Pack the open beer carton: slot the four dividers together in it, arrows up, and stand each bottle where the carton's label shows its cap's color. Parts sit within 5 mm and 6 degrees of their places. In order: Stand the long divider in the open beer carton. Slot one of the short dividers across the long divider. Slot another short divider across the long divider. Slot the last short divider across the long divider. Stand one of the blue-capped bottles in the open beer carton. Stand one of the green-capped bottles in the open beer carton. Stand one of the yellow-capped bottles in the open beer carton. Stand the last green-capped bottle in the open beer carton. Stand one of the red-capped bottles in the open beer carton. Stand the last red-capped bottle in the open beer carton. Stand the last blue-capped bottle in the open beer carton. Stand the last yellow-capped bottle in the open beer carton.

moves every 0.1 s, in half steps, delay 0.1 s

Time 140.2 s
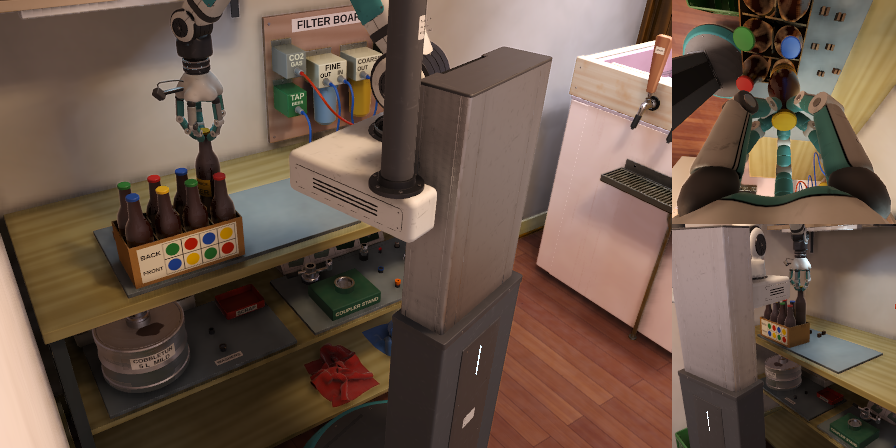C531 R423646589500600500523500597021t500482646i518494646m511515647r489514647l483495646e488516551

R503574499
R504560498
R504542498
R504524500
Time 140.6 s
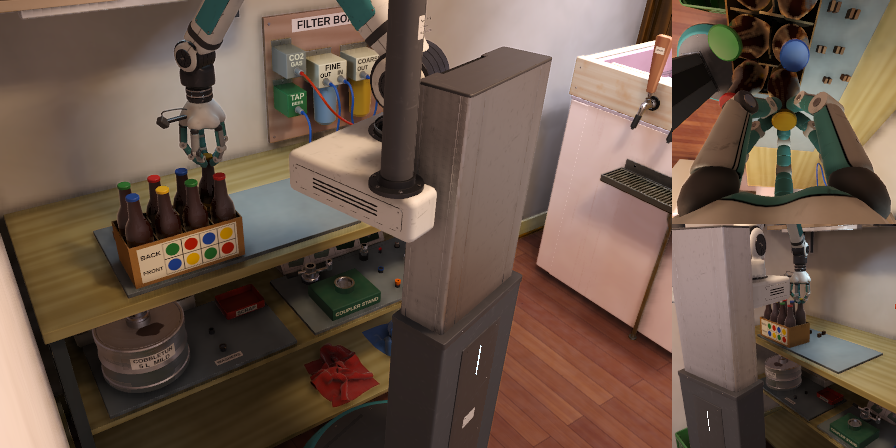C531 R423661588500600500523500597021t500482646i518494646m511515647r489514647l483495646e482522555

R504514500
hold
hold
R502500501t500511494i485505491m489486491r512486490l515507491
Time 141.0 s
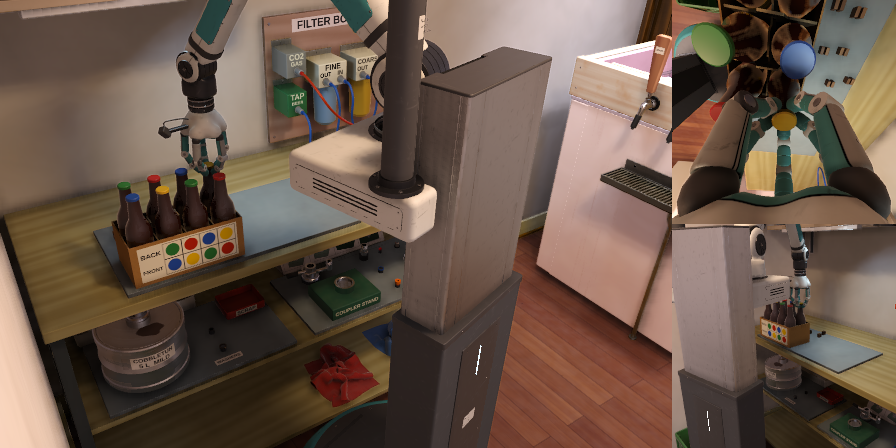C531 R423664588500600500523500597020t500482646i518494646m511515647r489514647l483495646e481523556

R502502501t500504498i495502497m496495497r504495497l505502497
Rt500499500i501500500m500501500r499500500l499500500
hold
Rt500499500m500501500r500501500
R503498499i501500500m501500500l500500499
R504486500t500497500i503499500m502502500r499502500l498499500
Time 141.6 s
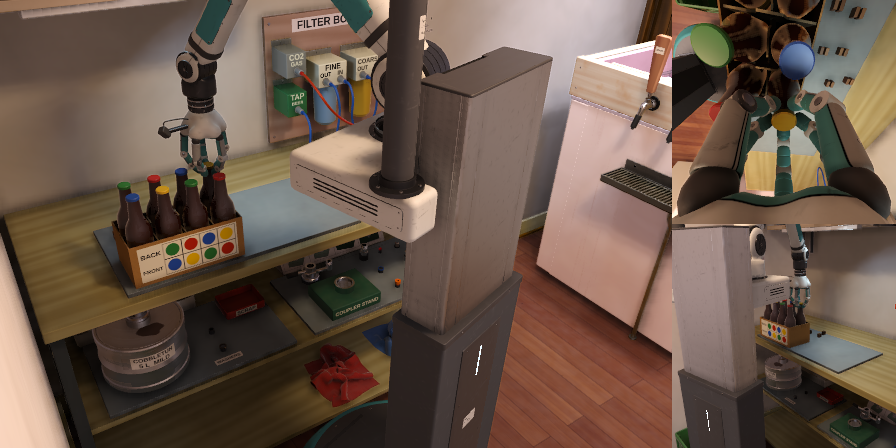C531 R423664588500600500523500597025t500480646i519494647m512517647r488516647l481494647e481523556

R504470500t500493500i507498500m505506499r496507499l493498500
R506444501t500490500i509497500m506508499r494509499l489496500
R513426501t500489500i511496500m507509500r493510500l488496500
R533430508t500493500i507497500r495507500l492497500
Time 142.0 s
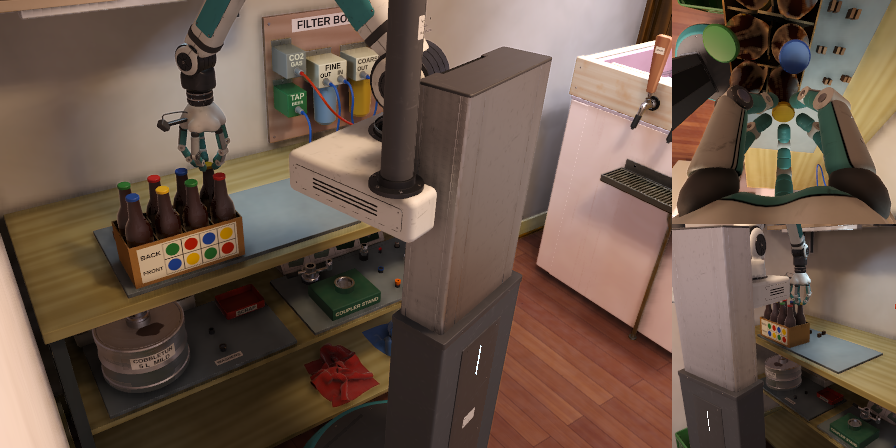C531 R423656589500600500523500597040t500471647i526492647m516522646r484523646l473491646e486518553

R555446514
R577464522r499501500
R591476526i501500500
R584486524
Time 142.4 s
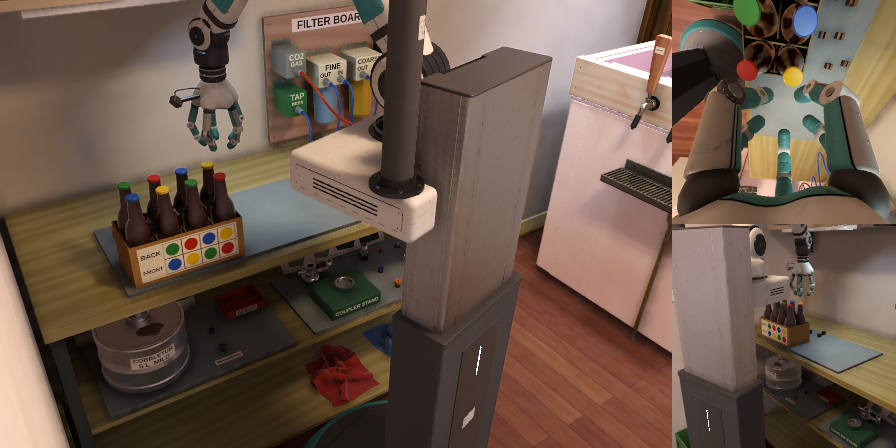C531 R436646592499600500523500597052t500466647i532489647m520527647r480528647l467489647e498510551

R564490517
R536494510
R516496505
hold
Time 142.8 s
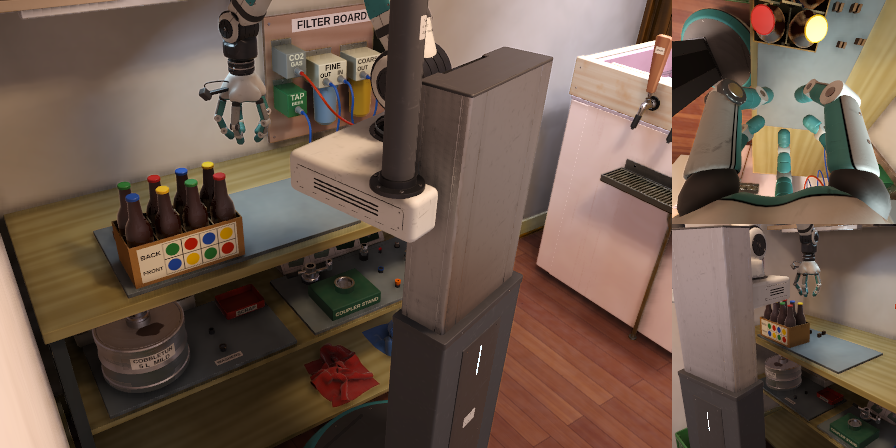C531 R447644595499600500523500597052t500466647i532489647m520527647r480528647l467489647e503508551

hold
hold
hold
hold
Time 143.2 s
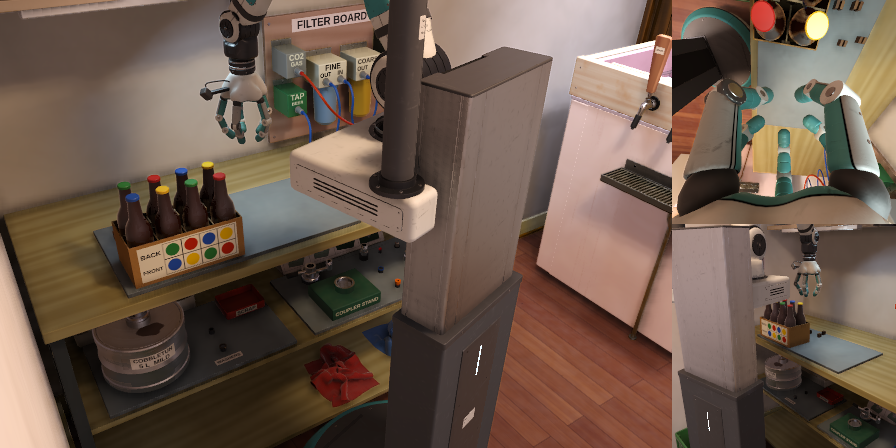C531 R447644595500600500523500597052t500466647i532489647m520527647r480528647l467489647e503508551

hold
hold
hold
hold
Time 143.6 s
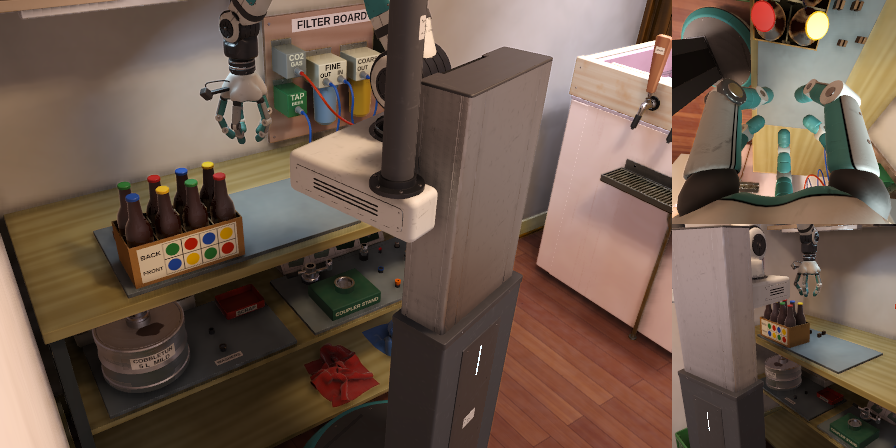C531 R447644595500600500523500597052t500466647i532489647m520527647r480528647l467489647e503508551

done
